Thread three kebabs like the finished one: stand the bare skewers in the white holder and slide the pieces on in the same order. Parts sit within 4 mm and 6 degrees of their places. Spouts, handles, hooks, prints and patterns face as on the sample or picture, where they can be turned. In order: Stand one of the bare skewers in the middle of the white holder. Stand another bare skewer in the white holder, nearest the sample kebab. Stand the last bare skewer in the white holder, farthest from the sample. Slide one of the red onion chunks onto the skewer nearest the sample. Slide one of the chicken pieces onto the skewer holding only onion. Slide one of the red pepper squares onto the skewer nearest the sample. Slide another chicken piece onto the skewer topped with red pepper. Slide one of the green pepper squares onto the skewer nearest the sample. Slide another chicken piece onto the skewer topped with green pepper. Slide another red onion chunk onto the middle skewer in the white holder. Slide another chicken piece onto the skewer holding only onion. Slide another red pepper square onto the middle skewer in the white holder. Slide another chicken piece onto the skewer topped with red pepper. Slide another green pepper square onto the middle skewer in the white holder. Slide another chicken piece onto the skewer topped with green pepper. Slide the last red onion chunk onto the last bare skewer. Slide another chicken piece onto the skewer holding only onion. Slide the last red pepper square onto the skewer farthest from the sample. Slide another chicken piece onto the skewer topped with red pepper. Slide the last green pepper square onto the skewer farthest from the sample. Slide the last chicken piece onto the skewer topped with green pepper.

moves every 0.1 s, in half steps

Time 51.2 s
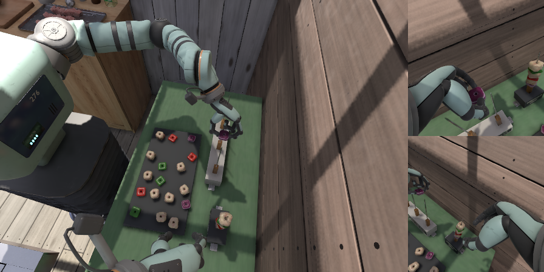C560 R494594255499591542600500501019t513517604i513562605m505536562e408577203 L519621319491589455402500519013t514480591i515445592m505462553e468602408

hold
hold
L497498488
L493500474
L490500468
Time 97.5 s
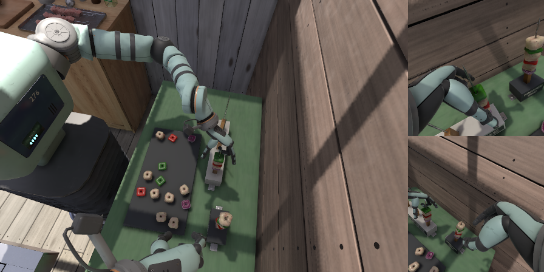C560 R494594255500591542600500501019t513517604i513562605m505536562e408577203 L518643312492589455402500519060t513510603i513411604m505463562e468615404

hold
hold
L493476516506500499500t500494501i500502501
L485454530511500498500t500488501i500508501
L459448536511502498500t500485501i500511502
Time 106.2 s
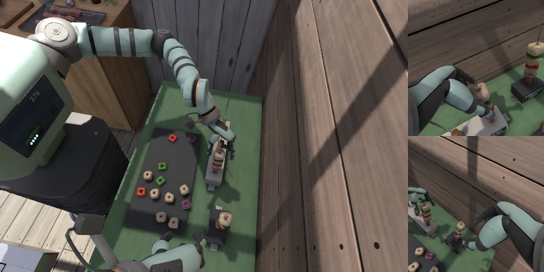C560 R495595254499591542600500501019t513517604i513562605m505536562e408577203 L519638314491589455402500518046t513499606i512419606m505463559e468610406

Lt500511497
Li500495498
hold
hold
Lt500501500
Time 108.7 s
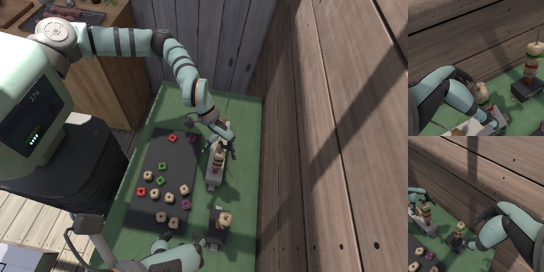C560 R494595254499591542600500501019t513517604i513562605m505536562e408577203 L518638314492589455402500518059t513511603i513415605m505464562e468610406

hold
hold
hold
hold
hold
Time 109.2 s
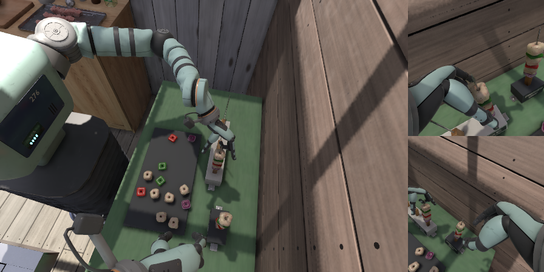C560 R494595254499591542600500501019t513517604i513562605m505536562e408577203 L518638314492589455402500518059t513511603i513415605m505464562e468610406

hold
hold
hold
L494474518506500499500t500498500i500502500
L485452533512500497500t500493501i500507497
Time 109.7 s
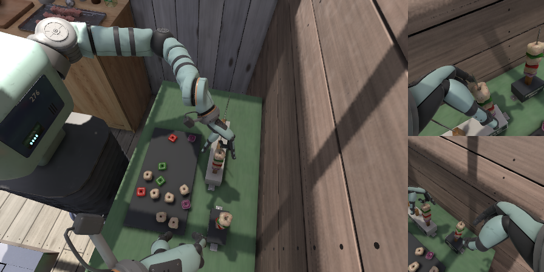C560 R495595254499591542600500501019t513517604i513562605m505536562e408577203 L518636315492590457402500518058t513510603i513416605m505464562e468608407

L455448539511502498500t500490499i500511491
L426460540506502499500t500488494i500509489
L410484540503502501500t500487487i501509488
L411512542499504503500t500490488i500503494
L438544552497506502500t500495493i500503496
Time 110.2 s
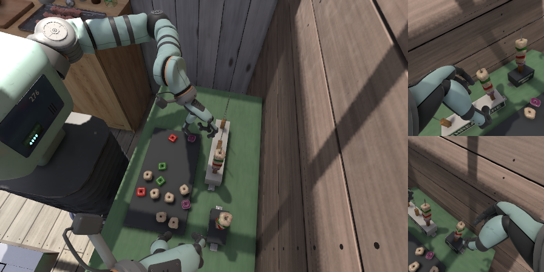C560 R494594254500591542600500501019t513517604i513562605m505536562e408577203 L500630326493592462402500520031t513492594i513432592m505464562e463602420

L469570561495506503500t500498497i500502499
L491584566495504503500i500501499
L501588567497504502500t500495499i501504499m500500499
L503588566498504501500t500498500i500501500m500500501
L503586563498504501500t500496500i500504500m500500499
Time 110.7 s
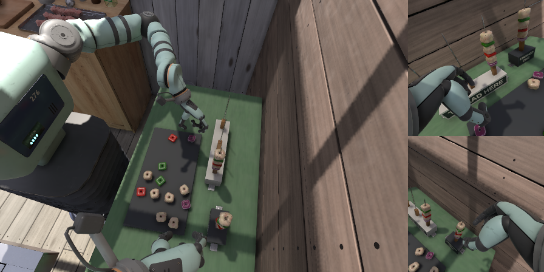C560 R495595255499591542600500501019t513517604i513562605m505536562e408577203 L497653343489590458403500524025t513487591i513435591m505464562e450613436

L503586563496504500500t500501500i500499501m500500501
L504582561t500501500
L503568552498502501500t500501500
L501548537498502501500e486504511
L500524519
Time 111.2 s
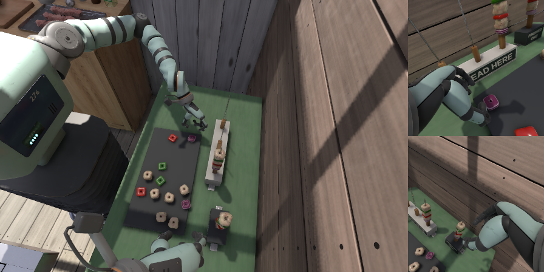C560 R494595255499591542600500501019t513517604i513562605m505536562e408577203 L498673357487589456404500527026t513488591i513434592m505464563e440618444

hold
hold
L497496499
hold
hold
L493508485500498500500
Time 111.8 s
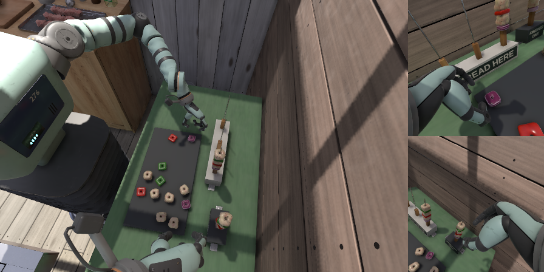C560 R494595255499591542600500501019t513517604i513562605m505536562e408577203 L498674358488589456404500527026t513487591i513434592m505464563e440618444

L488520472500494500500
L488528472500494500500
L489530478500496500500t500497500i500503500
L492530486t500495500i500505500
L496526493i500505500
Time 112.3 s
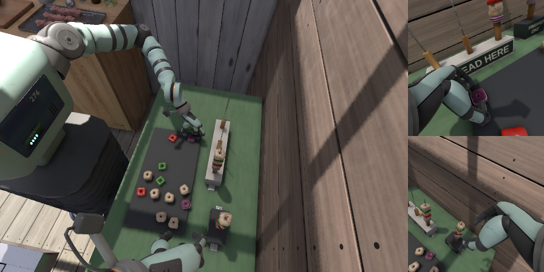C560 R494595255499591542600500501019t513517604i513562605m505536562e408577203 L496682352489589456403500524022t513485591i513436592m505464563e440627440

L498514497t501497500i501505500
Li501505500
L498498501t501499500i501505500
Lt500498500i500505500
Li499500500
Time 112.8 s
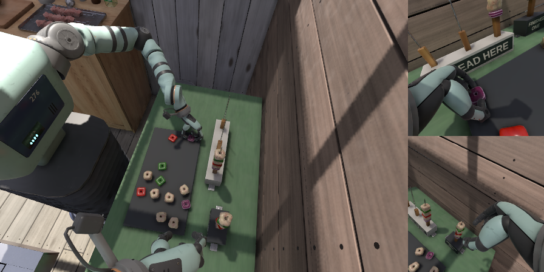C560 R494595255499591542600500501019t513517604i513562605m505536562e408577203 L496684351489589456403500524015t514482591i514444592m505464563e440629439

Lt500497499i500503499m500500499
Lt500495498i501505497m500500497
Lt500495498i501507497
Lt500494498i501509497m500500497
Lt500493498m500500497
L497492499
L497474499m500500497
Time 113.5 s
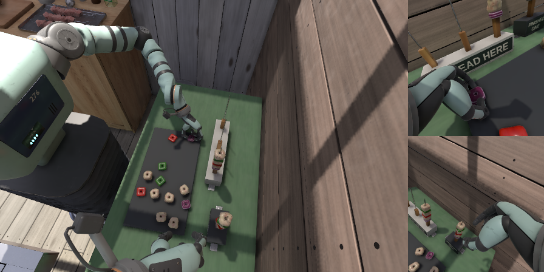C560 R494595255499591542600500501019t513517604i513562605m505536562e408577203 L496683351489589456403500523013t514480591i514444592m505464558e440629439

L500450500500498500500
L507426500
L512408497m500500498
L521404497500498500500
L527404495t500493497m500500498
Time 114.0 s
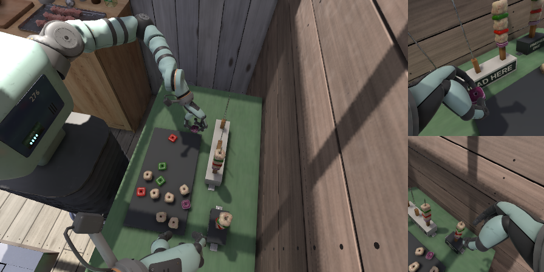C560 R494595255499591542600500501019t513517604i513562605m505536562e408577203 L500662351490589456402500522013t514480591i514444592m506463555e444618441

L529404494i502509496m500499498
L532404495500498500500
L530406496
L530406496
L532406495499498498500
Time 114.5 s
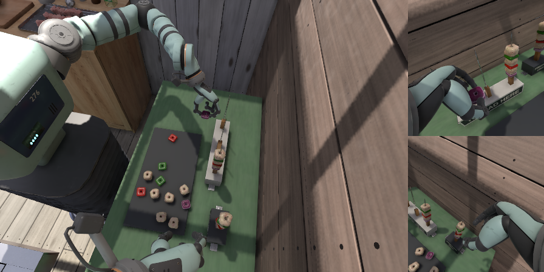C560 R494595255499591542600500501019t513517604i513562605m505536562e408577203 L509636349490589455402500520013t514480591i515444592m505463553e450604438

L534408494
L545422485
L556440476500498500500
L553466475t500493497
L541486480t500491496i501511495
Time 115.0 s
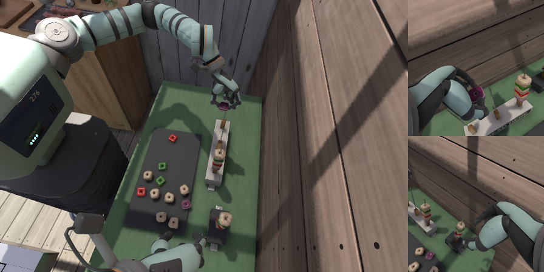C560 R495595255499591542600500501019t513517604i513562605m505536562e408577203 L522621344490589455402499519013t514479591i515444592m505463553e458598428

L522496489t501490496i502512494
L505498497
hold
hold
L494498487
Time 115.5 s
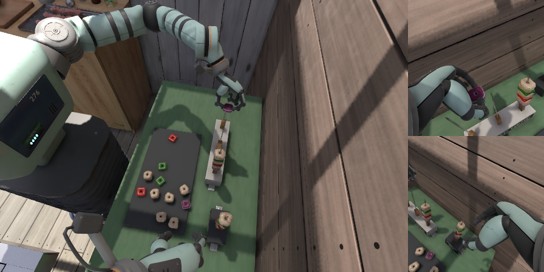C560 R494594255500591542600500501019t513517604i513562605m505536562e408577203 L524621343491589455402500519013t514479591i516444592m505463553e460598426

L491498473
L490498468
L491498473
L493498485
hold
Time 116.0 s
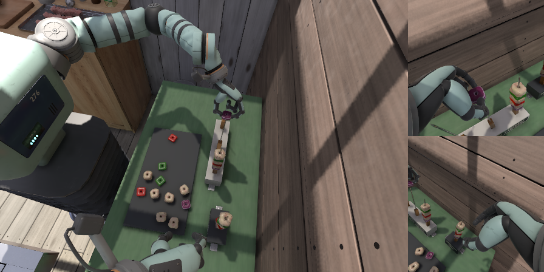C560 R494595254499591542600500501019t513517604i513562605m505536562e408577203 L523621337491589455402500519013t514479591i516444592m505463553e462598422

hold
L497498502500498500500
hold
L498496501
hold
hold
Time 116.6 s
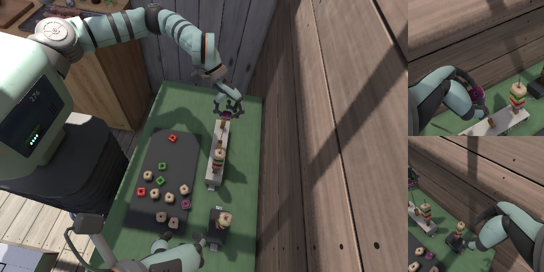C560 R494595255499591542600500501019t513517604i513562605m505536562e408577203 L523621337491589455402500518013t514479591i516444592m505463553e462598422

L498504501
L498512501
L498520501
L498526501
L497534502
